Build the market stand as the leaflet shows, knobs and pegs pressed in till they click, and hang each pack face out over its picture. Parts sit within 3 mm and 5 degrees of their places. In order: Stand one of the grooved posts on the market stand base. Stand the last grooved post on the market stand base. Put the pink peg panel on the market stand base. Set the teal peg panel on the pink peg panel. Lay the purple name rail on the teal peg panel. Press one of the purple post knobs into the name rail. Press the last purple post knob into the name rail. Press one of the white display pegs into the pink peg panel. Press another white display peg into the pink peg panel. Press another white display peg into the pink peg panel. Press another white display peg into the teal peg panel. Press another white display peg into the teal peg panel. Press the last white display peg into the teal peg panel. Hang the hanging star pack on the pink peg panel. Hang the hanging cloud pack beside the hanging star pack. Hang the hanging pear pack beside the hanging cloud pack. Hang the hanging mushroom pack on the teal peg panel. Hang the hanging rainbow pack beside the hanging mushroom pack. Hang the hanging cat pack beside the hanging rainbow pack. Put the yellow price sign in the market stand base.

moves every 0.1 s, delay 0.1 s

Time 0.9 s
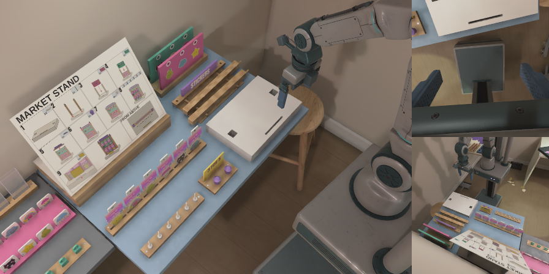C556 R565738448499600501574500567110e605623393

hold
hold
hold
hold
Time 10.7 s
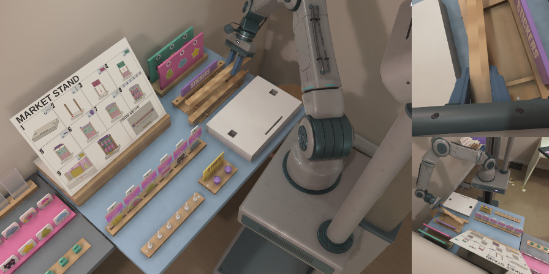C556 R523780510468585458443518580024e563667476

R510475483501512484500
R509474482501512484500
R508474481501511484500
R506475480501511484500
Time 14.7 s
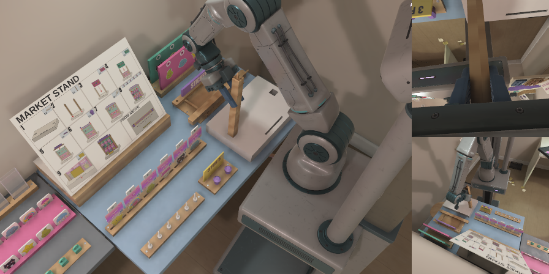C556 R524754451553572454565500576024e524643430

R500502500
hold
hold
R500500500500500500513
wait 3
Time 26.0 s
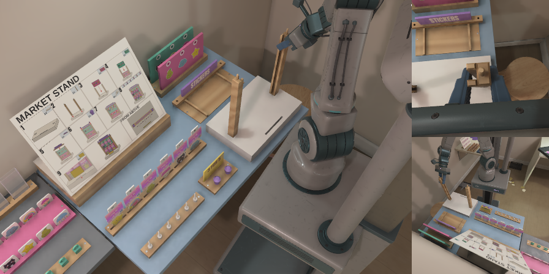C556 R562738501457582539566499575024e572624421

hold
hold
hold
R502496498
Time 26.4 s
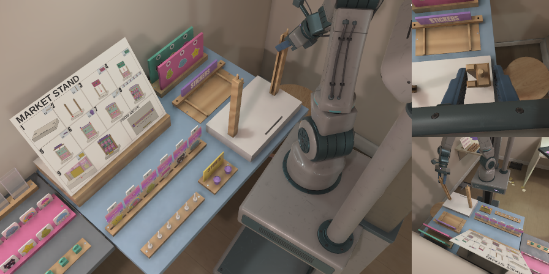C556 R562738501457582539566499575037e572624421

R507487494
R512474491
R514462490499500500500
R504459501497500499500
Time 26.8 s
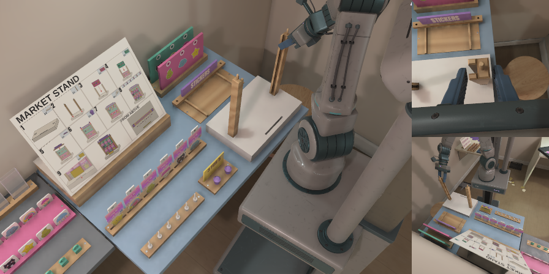C556 R565731498457582539566499575037e575622411

R489462518494500498500
R474469532491501497500
R467475537489504497500
R464484534490508498500
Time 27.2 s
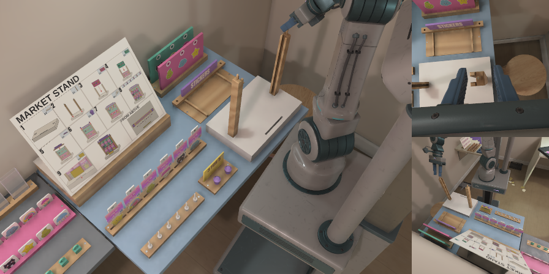C556 R560716506460586532567504575037e573622413

R462495529490513498500
R461506523491517498500
R462512519492518498500
R464516515492519498500
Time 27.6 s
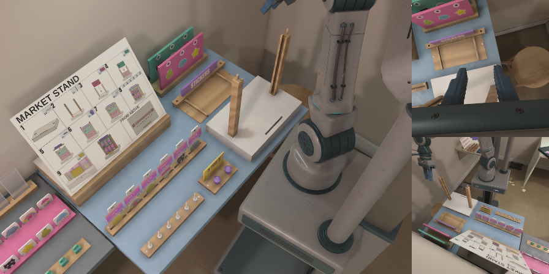C556 R544715517467591526579511560037e565625423

R466518513493519498500
R467520511493519499500
R468520509493519499500
R469521509494519499500e467515515
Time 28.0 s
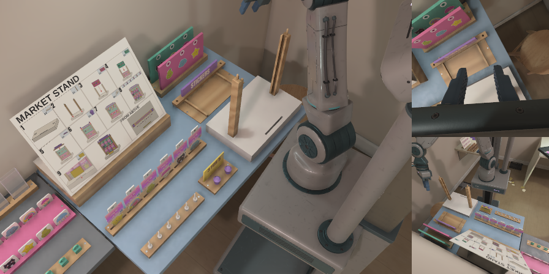C556 R530722522476594524592515536037e554629430

R469523508494519498500
R469523507494519498500
R470523507494520498500
R471523507494520498500
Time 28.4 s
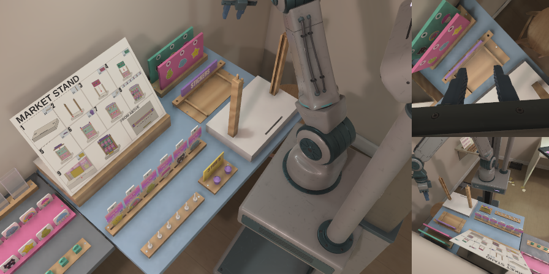C556 R518731525484596521599515509037e540637436

R469523506494519498500
R469523506494519498500
R470523506494519499500
R470523507494519499500
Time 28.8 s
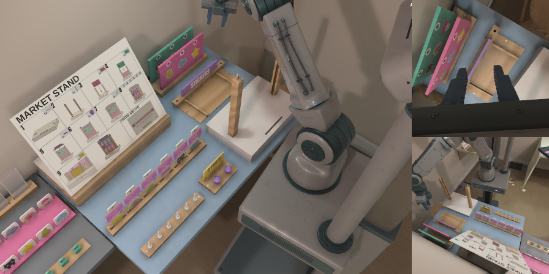C556 R505741528491598515598511481037e527647441

R470523506494519498500
R468524506494519498500
R468524506495519498500
R470524506495518499500
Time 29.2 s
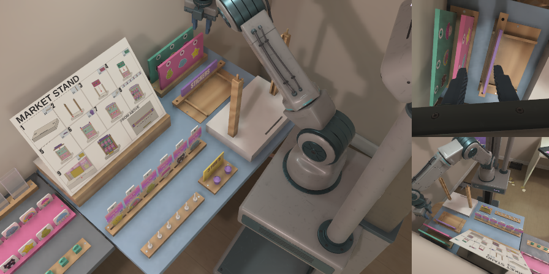C556 R493751530497600508589506455037e516661447

R471526505495518499500
R477528504495514499500
R486527503497509499500
R495520502
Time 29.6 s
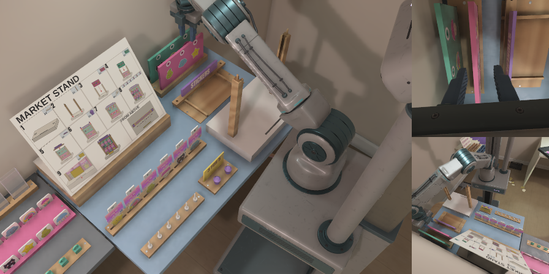C556 R482762532500600501577501437037e511675453

R499509500
hold
hold
R500500500
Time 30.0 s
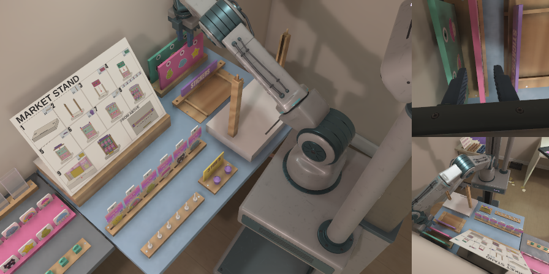C556 R481765532500600501576501435037e510677454

R500502500
R500509501
R500517502
R500525502
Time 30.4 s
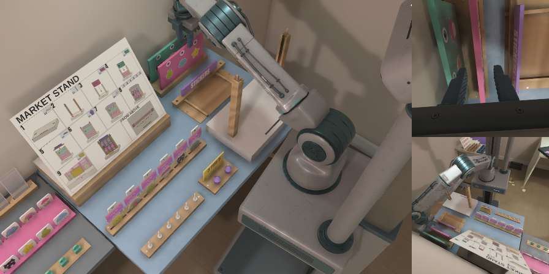C556 R481769533500600501576501435037e510679454

R500528502
R500526501500500501500
R500521500
R500512500
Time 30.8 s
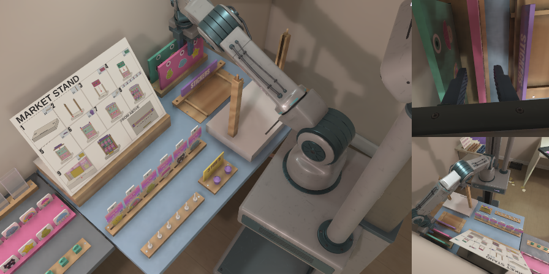C556 R481779533499600501576501435037e509684457

hold
hold
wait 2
R500500500500500500464
hold
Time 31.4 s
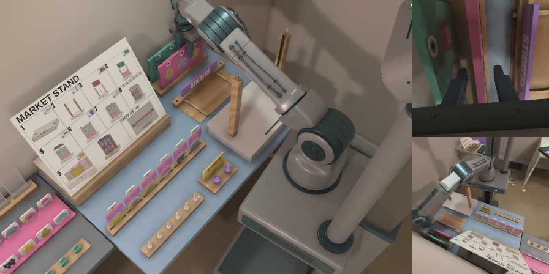C556 R481780533499600501576501435037e509685457

hold
hold
R500498500
R500489500
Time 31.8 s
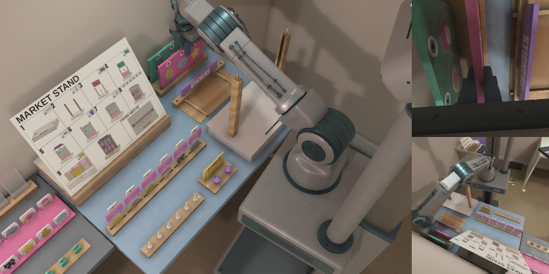C556 R481780533499600501576501435009e509685457

R501476499
R506461495500498500500
R512452490500496500500e506464483
R521451482500494500500
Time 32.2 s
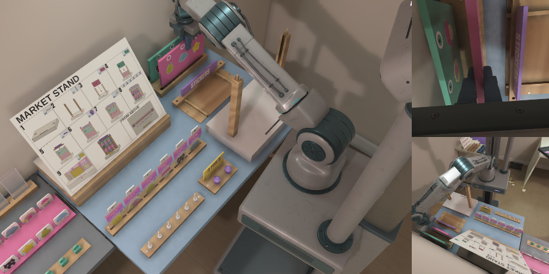C556 R484767532499600501578501437009e511675453

R528454477499492500500
R532457474499491500500
R533458474499490500500
R533458473500490499500
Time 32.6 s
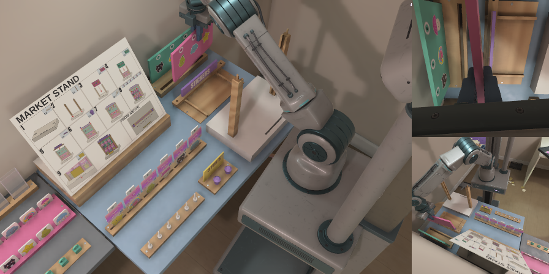C556 R495749522499600501585501447009e518656443

R533457473500490499500
R533457474500491500500
R533458474499492500500
R533458474499493500500
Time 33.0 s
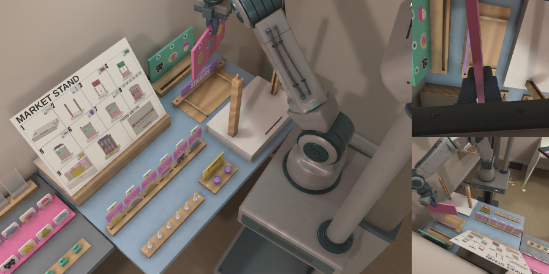C556 R509732511499600501591501458009e530640431

R532458474499494499500
R532457474
R533457474
R533458474500504500500
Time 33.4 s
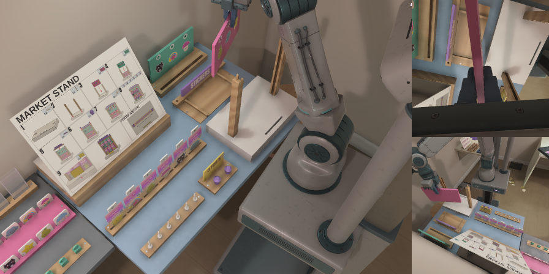C556 R521715501500600501593500463009e544629419

R533458475500508500500
R530461476499514500500
R528465478499518500500
R530472477500519500500
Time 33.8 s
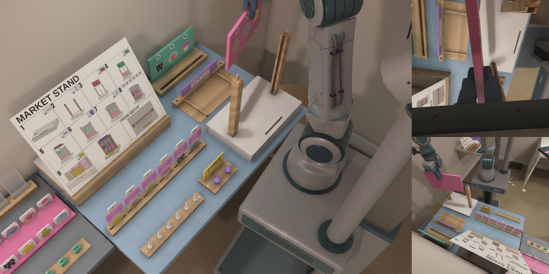C556 R534700491499600501586501448009e561622408

R532479475500517500500
R529490476500511500500
R522499482
R511502490
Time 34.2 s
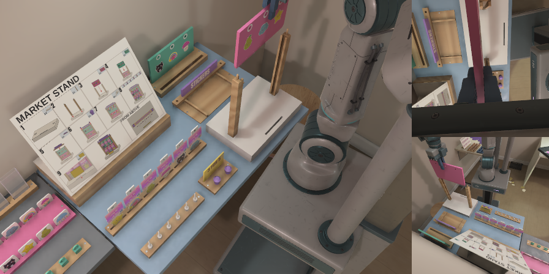C556 R545695482499600502576502435009e579621401

hold
hold
hold
R501507500499501500500
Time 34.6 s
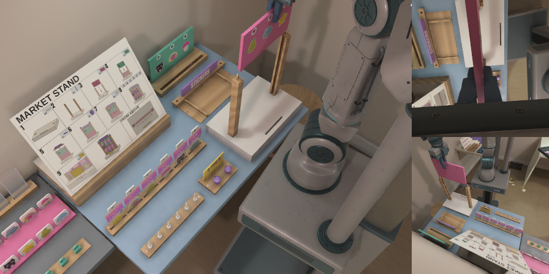C556 R546695481500600501576501435009e580621400

R502514500
R501517501499500500500
R500515500
R500517500
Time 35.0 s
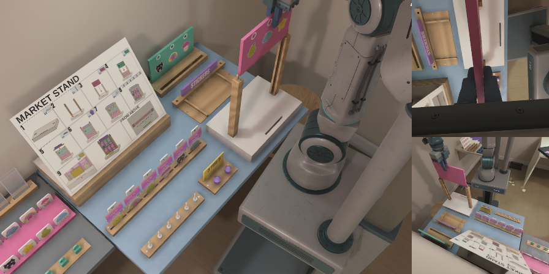C556 R546701481500600500576500435009e578621401

R500523500
R500533500
R500543500
R500549499
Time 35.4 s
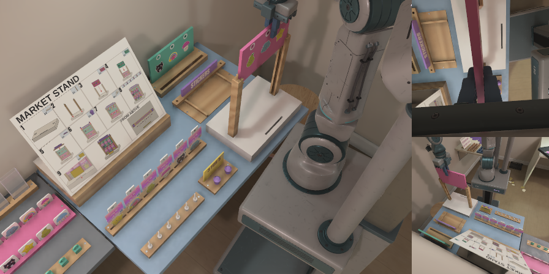C556 R547714481500600500576500435009e572621404

R500552500
R500553500e461507519
R500553500e458510522
R500552499
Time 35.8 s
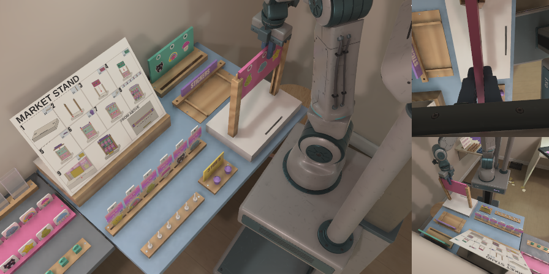C556 R547736481500600500576500435009e557624412

R501552500
R501552500
R500551500
R500546499
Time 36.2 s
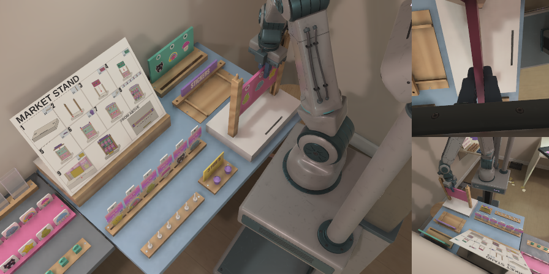C556 R547758481500600500576500435009e543631425

R500538499
R500527499
R500517499
R500508499
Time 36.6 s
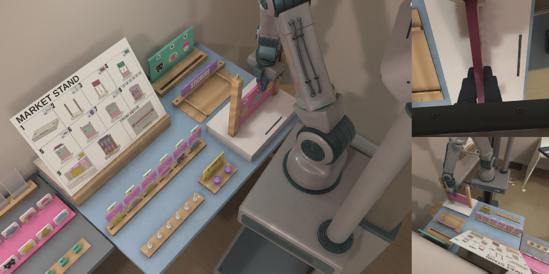C556 R547770481500600500576500435009e539636435

R500502500
hold
hold
R500500500
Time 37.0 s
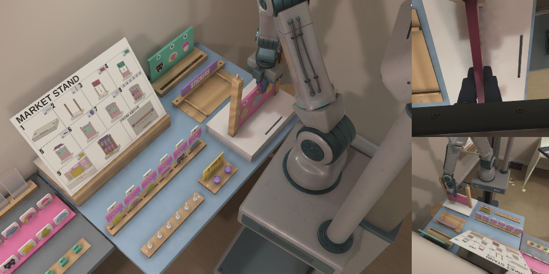C556 R547771481500600500576500435009e539637435

hold
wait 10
R500500500500500500540
R500500500500500500540
R500500500500500500532
